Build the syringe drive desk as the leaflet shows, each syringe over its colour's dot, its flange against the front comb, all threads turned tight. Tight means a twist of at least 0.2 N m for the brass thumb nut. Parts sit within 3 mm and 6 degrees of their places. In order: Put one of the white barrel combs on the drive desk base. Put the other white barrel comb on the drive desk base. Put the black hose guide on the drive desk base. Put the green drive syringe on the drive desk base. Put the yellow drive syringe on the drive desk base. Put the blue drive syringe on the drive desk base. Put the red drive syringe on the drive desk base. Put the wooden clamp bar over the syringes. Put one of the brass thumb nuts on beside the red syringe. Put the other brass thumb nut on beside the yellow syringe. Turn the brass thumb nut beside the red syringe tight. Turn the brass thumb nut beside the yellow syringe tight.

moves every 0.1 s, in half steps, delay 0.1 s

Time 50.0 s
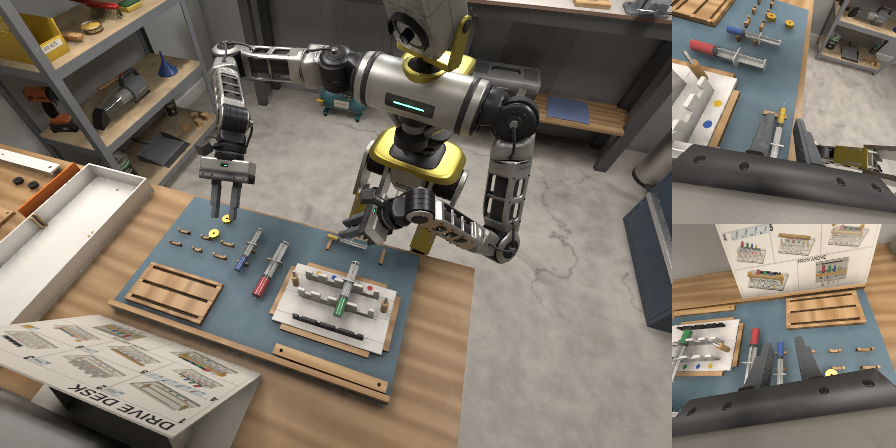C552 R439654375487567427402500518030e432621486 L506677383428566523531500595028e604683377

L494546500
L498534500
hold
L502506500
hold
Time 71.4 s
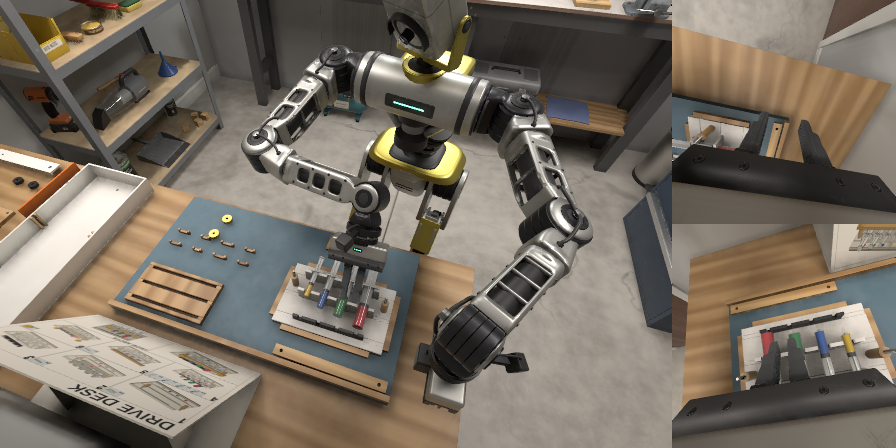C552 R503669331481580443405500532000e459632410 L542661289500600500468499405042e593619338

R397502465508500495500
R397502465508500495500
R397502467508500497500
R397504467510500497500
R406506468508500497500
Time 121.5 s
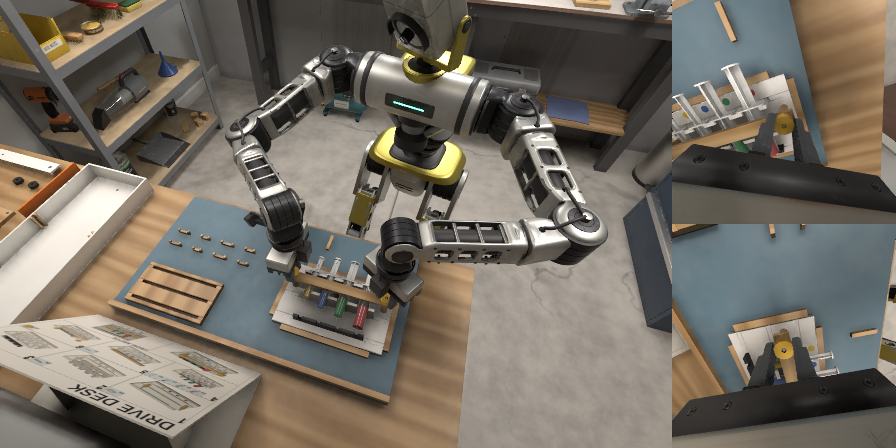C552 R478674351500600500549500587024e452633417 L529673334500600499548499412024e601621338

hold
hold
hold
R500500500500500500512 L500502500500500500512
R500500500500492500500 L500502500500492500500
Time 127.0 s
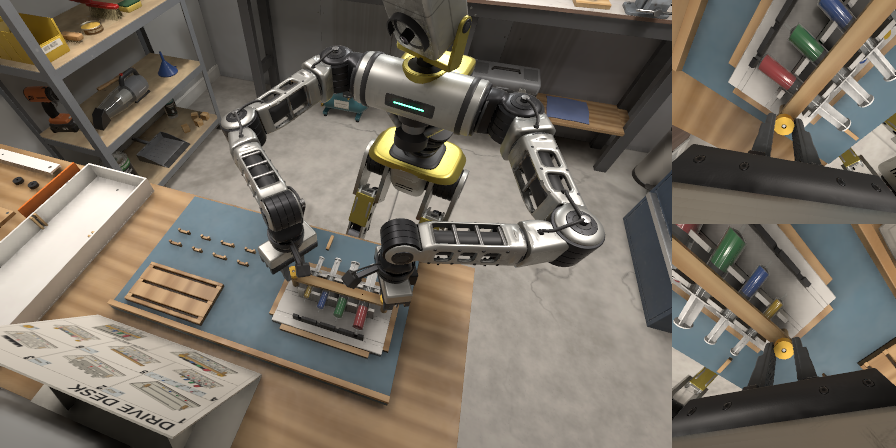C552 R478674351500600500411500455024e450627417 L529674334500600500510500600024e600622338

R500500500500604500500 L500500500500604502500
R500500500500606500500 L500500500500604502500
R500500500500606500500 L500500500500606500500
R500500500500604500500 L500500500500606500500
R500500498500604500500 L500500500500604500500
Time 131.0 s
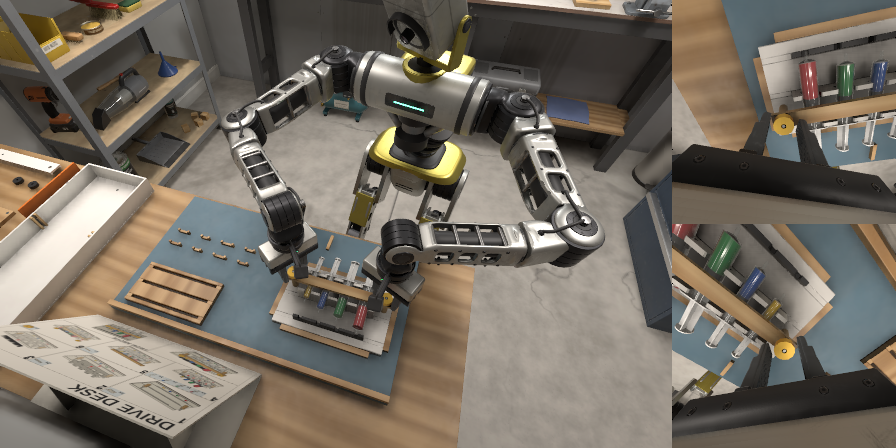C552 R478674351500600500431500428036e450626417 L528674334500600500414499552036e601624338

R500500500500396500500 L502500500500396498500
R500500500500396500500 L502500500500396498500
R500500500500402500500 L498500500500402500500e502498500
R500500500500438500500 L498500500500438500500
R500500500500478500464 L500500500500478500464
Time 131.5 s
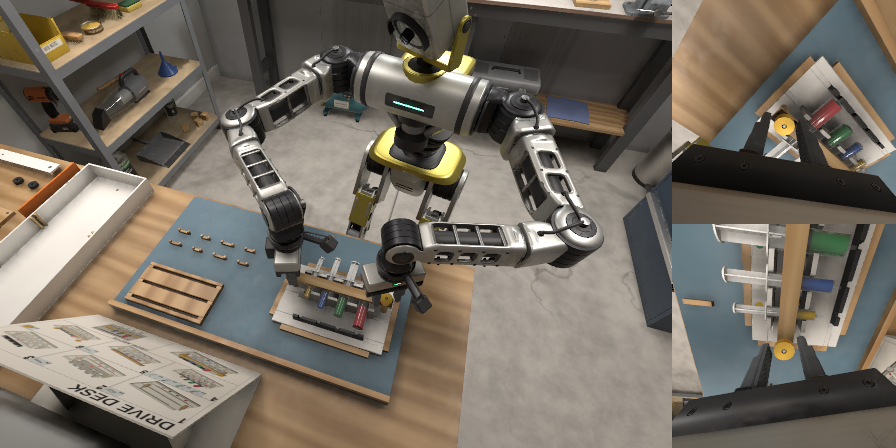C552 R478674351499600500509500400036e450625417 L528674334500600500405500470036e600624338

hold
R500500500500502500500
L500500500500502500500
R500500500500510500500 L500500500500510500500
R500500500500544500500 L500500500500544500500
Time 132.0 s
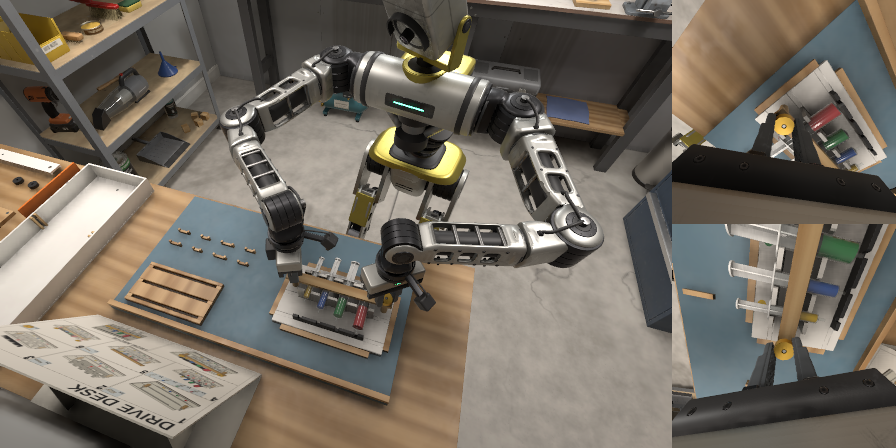C552 R478674351499600500507500400024e450625417 L528674334500600500404500471024e600624338

R500500500500582500500 L500500500500580500500
R500500500500600500500 L500500500500600500500
R500500500500606500500 L500500500500604500500
R500500500500606500500 L500500500500604500500
R500500500500606500500 L500500500500604500500
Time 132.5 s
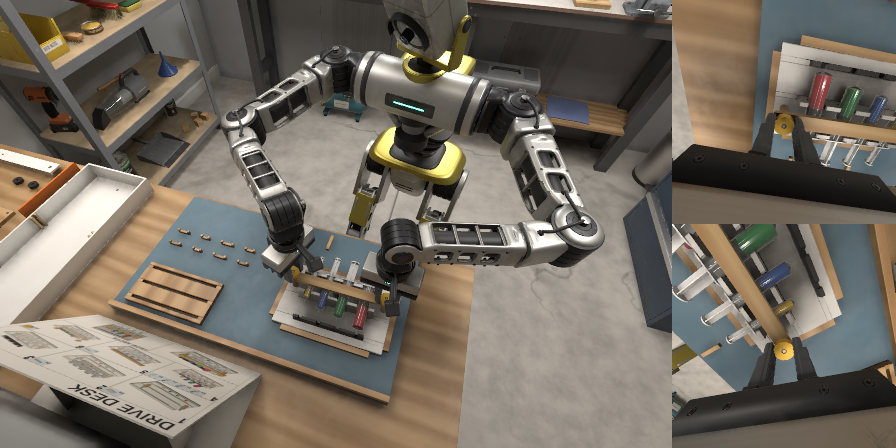C552 R478674351499600500427500432024e450626417 L529674334500600500416500555024e600623338

R500500500500606500500 L500500500500604500500
R500500500500606500500 L500500500500606500500
R500500500500606500500 L500500500500606500500
R500500502500606500500 L500500500500604500500
R500500502500606500500e502518502 L500500500500604500500
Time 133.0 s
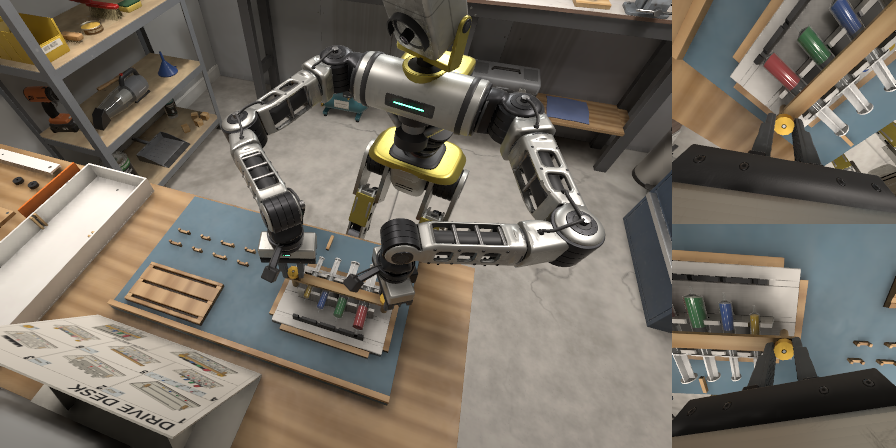C552 R478674351500600501403500524024e451627417 L529674334500600500499500600024e600623338

R500500500500606500500 L500500500500604500500
R502500500500606500500 L500500500500604500500
R502500500500606500500 L500502500500606500500
R502500500500604500500 L500502500500606500500
R502500498500600500500 L500502500500604500500e504494500
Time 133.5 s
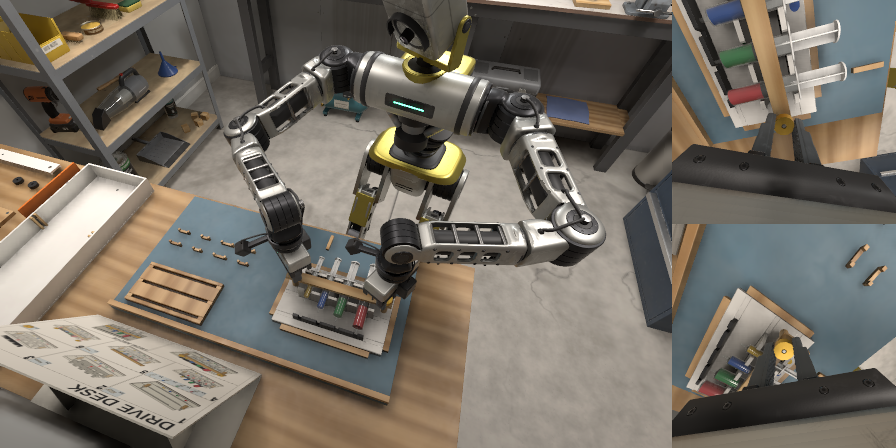C552 R478674351500600500467500594024e451631417 L528674334500600500583500556024e600622338

R502500498500578500500 L500502500500604500500
R502500500500552500500 L500502502500600500500
R502500500500540500500 L500502502500578500500
R502500498500538500500 L500502502500552500500
R502500498500538500500 L500502502500540500500
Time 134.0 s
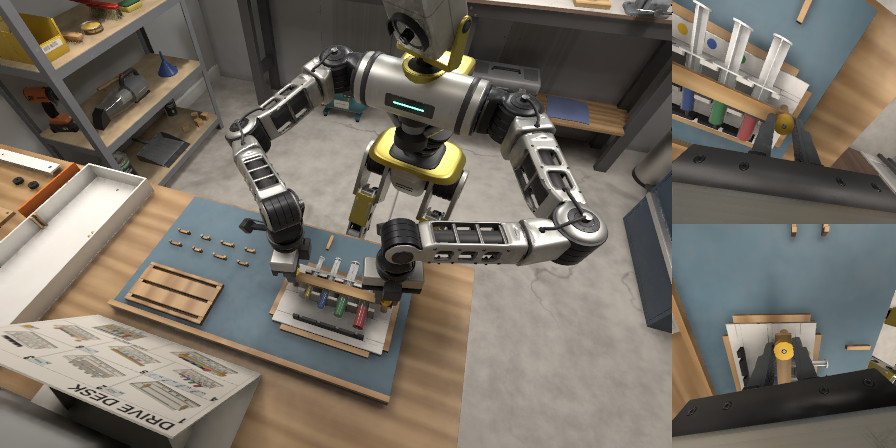C552 R478674351500600500518500598024e452632417 L529674334500600499598500482024e601621338

R502500498500536500500 L500502502502538500500
R500500498500522500500 L500502502502540500500
R500500498500510500500 L500502502500538500500
L500502500500524500500
hold
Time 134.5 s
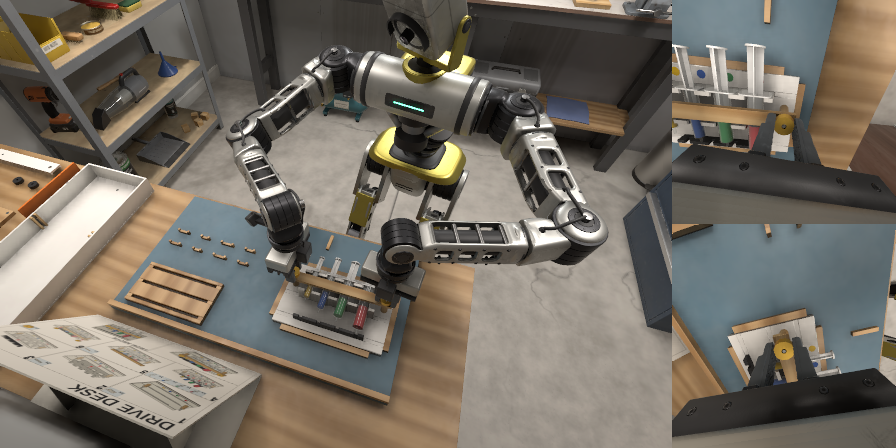C552 R478674351500600500534500594024e452633417 L529674334500600500589500454024e601621338

hold
R500500498500500500516 L500500500500502500516
L500500500500500500500
R500498498500498500500 L500500500
R500494500 L500496500
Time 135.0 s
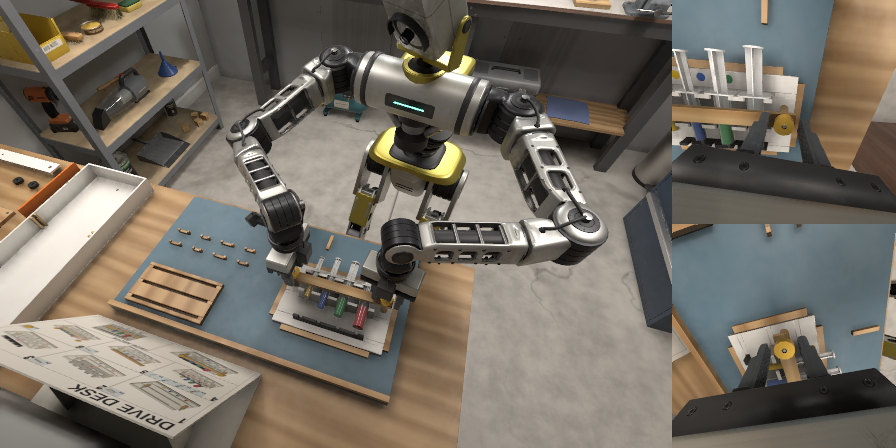C552 R478674351500600500534500594040e452633417 L529674334500600500589500454040e601621338

R500480500 L500478500
R498460502e494470498 L502458502
R497444518e479452513 L513444513
R495438538e468444526 L526438526
R492444557e461442539 L539446539
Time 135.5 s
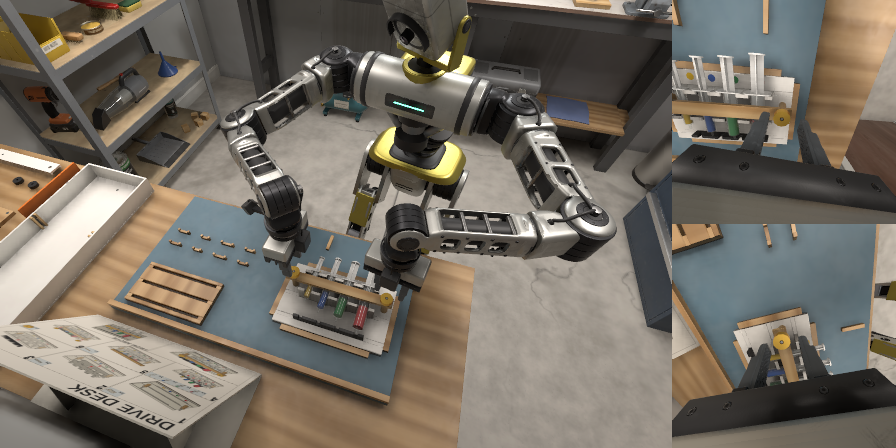C552 R478663355500600500533500594040e448623419 L531663337500600499589500454040e603616338

R491456567 L547456547
R492470559e467458548 L543470541e534484504
R495480540e476464536 L530480528e528482504
R497490520 L515490513e512492501
Le500502500
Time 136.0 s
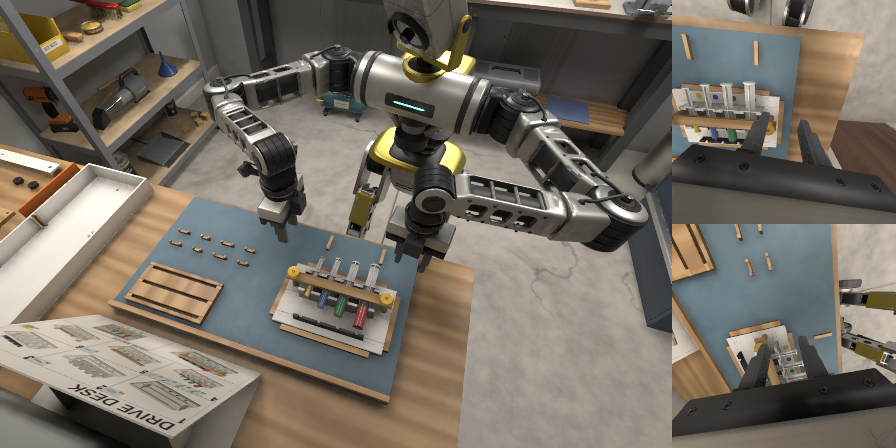C552 R476655367500600500534500594040e441614429 L541655346500600499589500454040e611613339

hold
hold
hold
hold
hold
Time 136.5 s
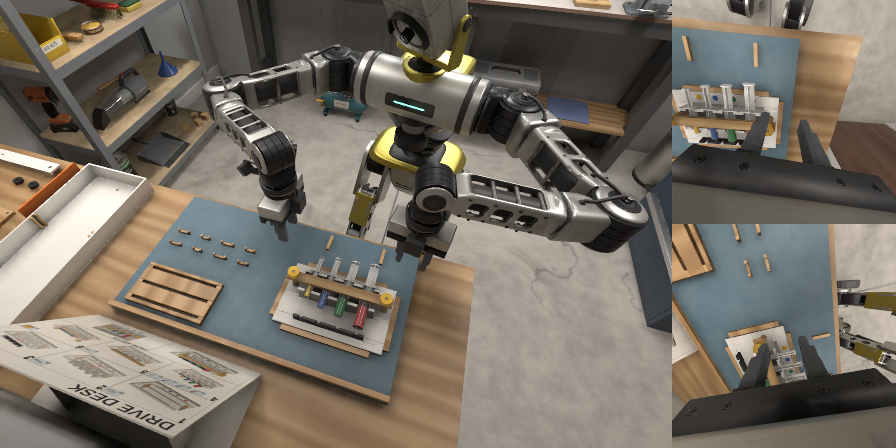C552 R476655367500600500533500594040e441614429 L540655346500600500589500454040e611613339

hold
hold
hold
hold
hold
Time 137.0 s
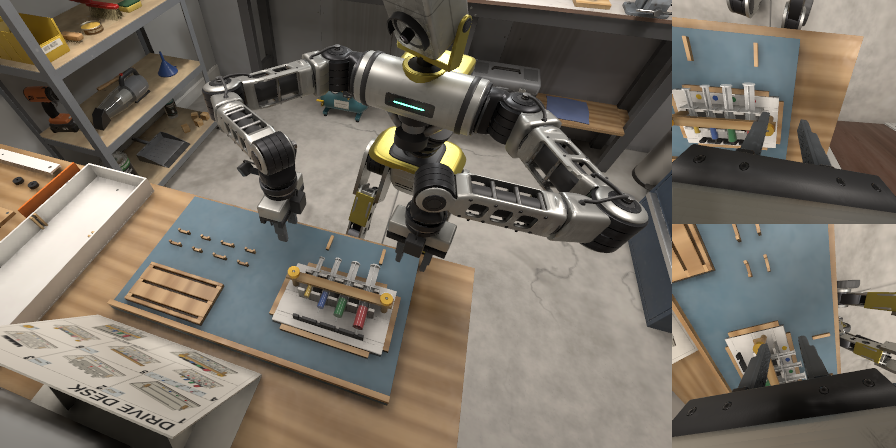C552 R476655367500600500533500594040e441614429 L540655346500600500589500454040e611613339

done
